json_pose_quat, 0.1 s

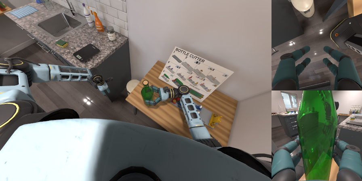R 356 -6 197, -26 95 -19, 96 27 1, 65, tips 19 -39 130, 19 42 131, -19 42 131, -19 -40 131. L 384 326 71, 0 0 -100, -71 -71 0, 33, tips 19 25 131, 19 -25 131, -19 -25 131, -19 25 131. Base. Camera 115 15 743, 43 10 -90, 22 -98 0
{"right": {"position": [0.356, -0.006, 0.197], "rotation": [0.503, -0.464, -0.617, -0.389], "gripper": 0.065, "thumb": [0.019, -0.039, 0.130], "index": [0.019, 0.042, 0.131], "middle": [-0.019, 0.042, 0.131], "ring": [-0.019, -0.040, 0.131]}, "left": {"position": [0.384, 0.326, 0.071], "rotation": [0.001, -0.924, 0.383, -0.002], "gripper": 0.033, "thumb": [0.019, 0.025, 0.131], "index": [0.019, -0.025, 0.131], "middle": [-0.019, -0.025, 0.131], "ring": [-0.019, 0.025, 0.131]}, "base": [0.000, 0.000, 0.000]}

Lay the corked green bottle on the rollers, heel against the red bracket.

{"right": {"position": [0.340, -0.036, 0.212], "rotation": [0.503, -0.411, -0.692, -0.315], "gripper": 0.050, "thumb": [0.019, -0.013, 0.125], "index": [0.019, 0.003, 0.121], "middle": [-0.019, 0.002, 0.121], "ring": [-0.019, -0.003, 0.121]}, "left": {"position": [0.384, 0.327, 0.072], "rotation": [0.002, -0.924, 0.383, -0.002]}}
